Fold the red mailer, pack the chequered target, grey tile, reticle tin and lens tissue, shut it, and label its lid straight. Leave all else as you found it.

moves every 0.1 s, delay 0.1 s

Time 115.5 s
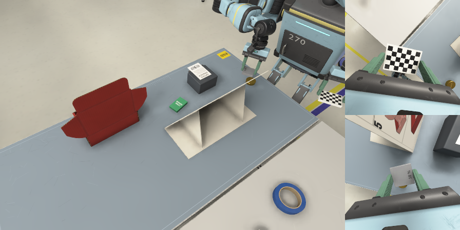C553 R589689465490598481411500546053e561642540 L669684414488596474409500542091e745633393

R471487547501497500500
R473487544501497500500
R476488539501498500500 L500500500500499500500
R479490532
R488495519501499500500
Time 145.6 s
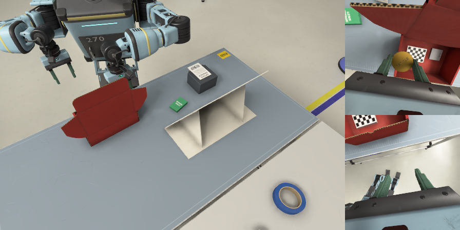C553 R371686441512598483418500442065e288642453 L440691419512598484417501445052e503637469

L444508472499499500500e440504480
L449507474499499500500
R500500500 L455506477
L464506481499499501500
L473503485
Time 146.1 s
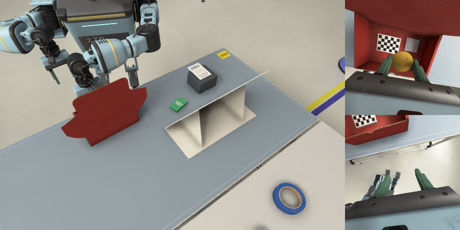C553 R371686441512598483418500442065e288642453 L412695405512598484418501443052e471641458

L486502491
L496500497
L501499499500500500500
hold
hold
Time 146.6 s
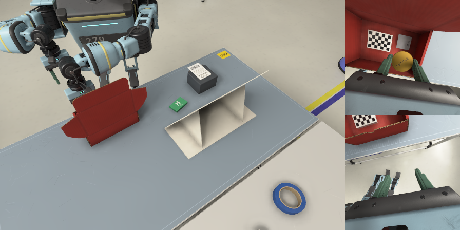C553 R371686441512598483419500442065e288642453 L406696402512598483418500442052e461643458

hold
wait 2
L497515504
L494529507
L493536508e500515499
L494536507
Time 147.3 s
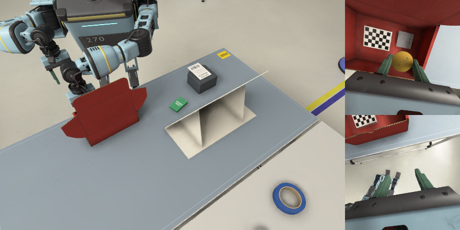C553 R371686441512598483419500442065e288642453 L404704403512598483418500442052e461646457

L497533503
L500527499
L502521498
L501516499500500500513
L501509499
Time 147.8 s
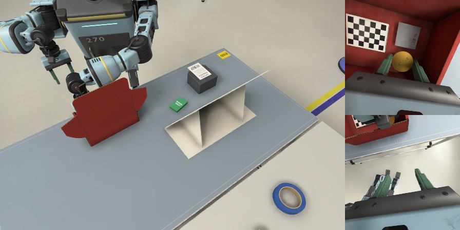C553 R371686441512598483419500442065e288642453 L404719404512598483418500442052e460654457

L500503500
hold
hold
hold
L500487500
L501473499
